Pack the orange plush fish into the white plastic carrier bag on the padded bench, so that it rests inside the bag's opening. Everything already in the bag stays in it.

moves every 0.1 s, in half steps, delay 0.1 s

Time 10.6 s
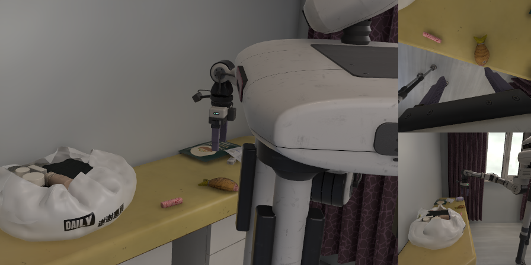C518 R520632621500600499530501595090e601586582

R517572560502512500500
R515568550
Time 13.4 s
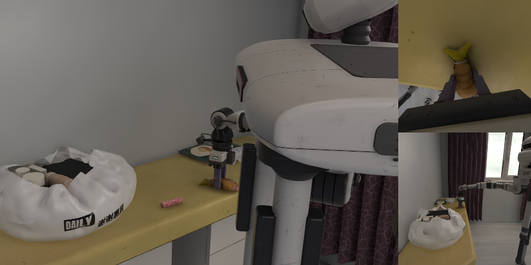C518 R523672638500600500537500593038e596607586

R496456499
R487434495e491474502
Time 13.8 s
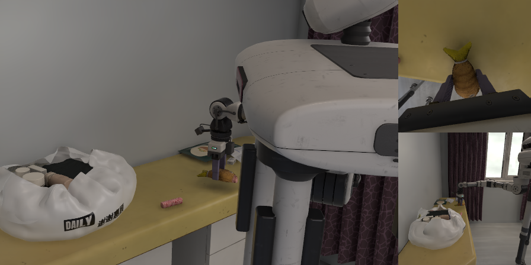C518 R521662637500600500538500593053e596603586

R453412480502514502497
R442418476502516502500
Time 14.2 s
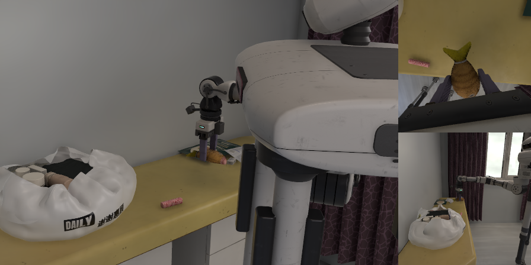C518 R510643633498600501548500588060e590594587

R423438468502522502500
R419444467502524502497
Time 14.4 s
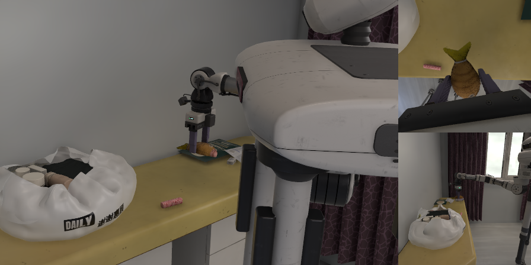C518 R502636629498600502554500584062e584590587

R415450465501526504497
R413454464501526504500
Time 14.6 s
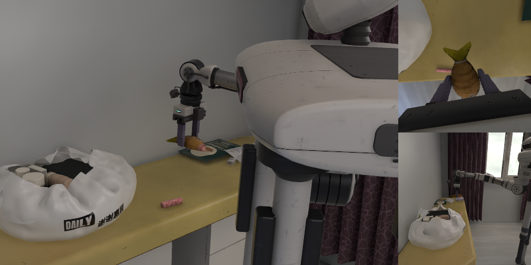C518 R493630626497600503562500578059e578586587

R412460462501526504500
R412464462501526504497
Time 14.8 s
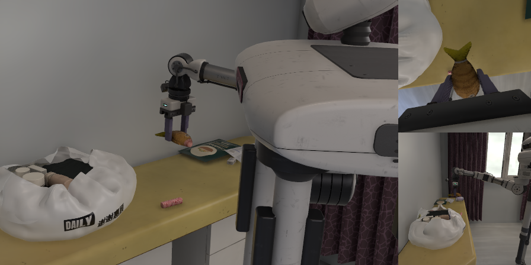C518 R483625622495600504570501572056e570584586

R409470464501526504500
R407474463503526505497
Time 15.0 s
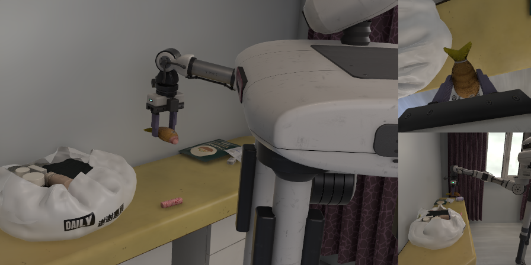C518 R473622618494600504576502564053e562581585

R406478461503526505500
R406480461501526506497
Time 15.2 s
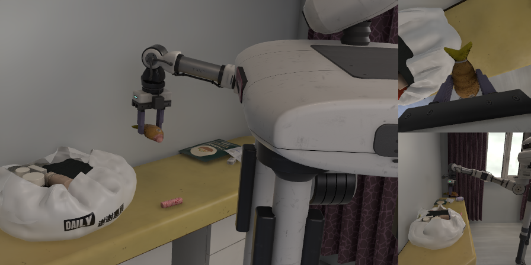C518 R463619613493600506583502556051e554579583

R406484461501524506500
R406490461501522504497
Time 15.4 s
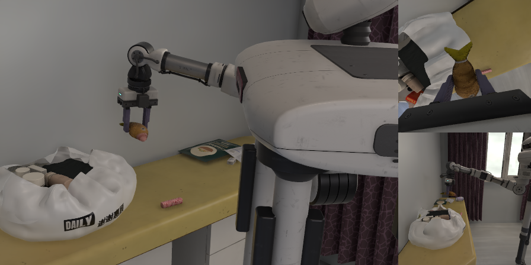C518 R453617609491599507588505548049e544578580

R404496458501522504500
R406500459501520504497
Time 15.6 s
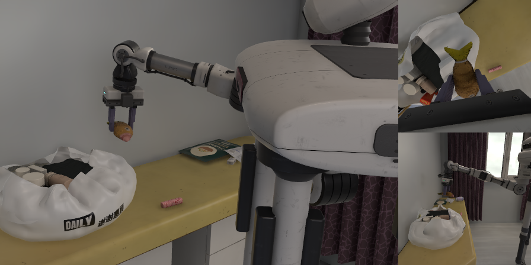C518 R442616605490599507591506540047e535578576

R410504462501516504500
R417510465501514504497
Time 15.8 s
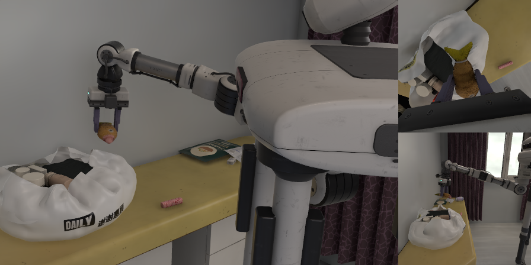C518 R432616600490599508594507534045e525579571

R427514469502510502500
R440514476502506502497
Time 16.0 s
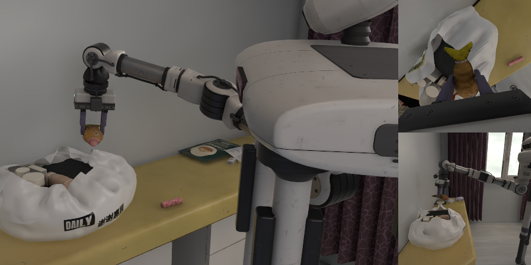C518 R423617597489599509595508529044e515580564

R449514480501504504500
R462514486503502507500
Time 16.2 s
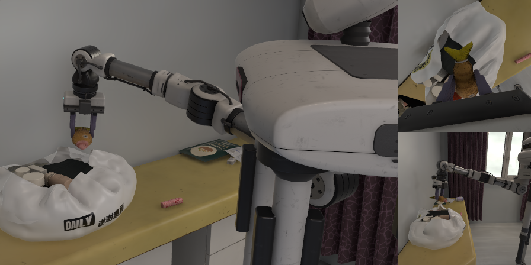C518 R417619594488599509596509527042e507582556

R471512490505500505500
R487508495
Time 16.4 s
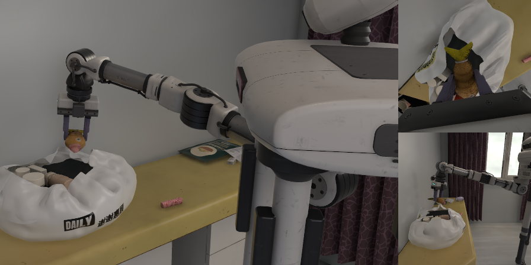C518 R413621592486598510596511527042e503583552

hold
R500500502500500502500
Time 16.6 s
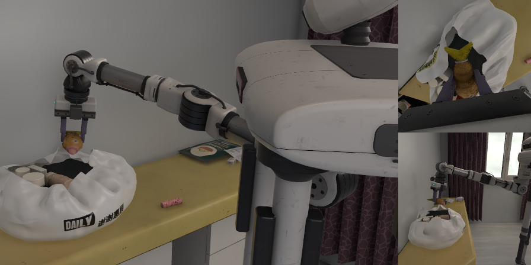C518 R412621592486598511596511527042e502584551

hold
hold
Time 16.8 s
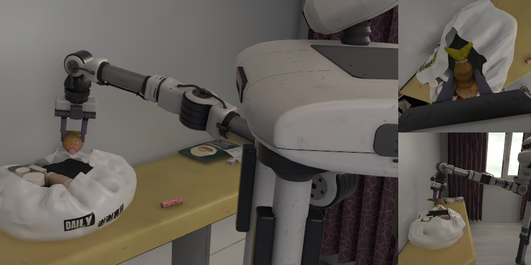C518 R412621592485598511596512527042e502584552

R494520499502500500500
R486544497
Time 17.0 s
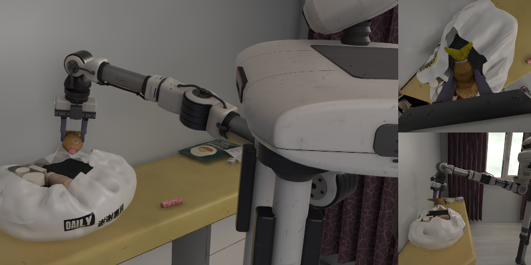C518 R412621592485598511596512527042e502584552

R486560499502500498500
R492562498501500496500
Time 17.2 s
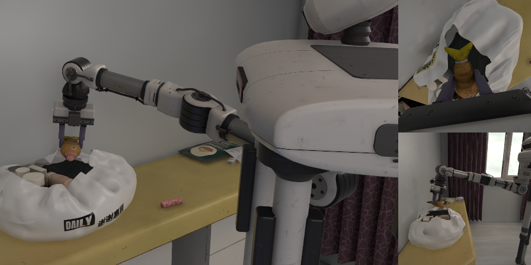C518 R410628592485598512596511527042e502586552

R496556497501500496500
R498546500
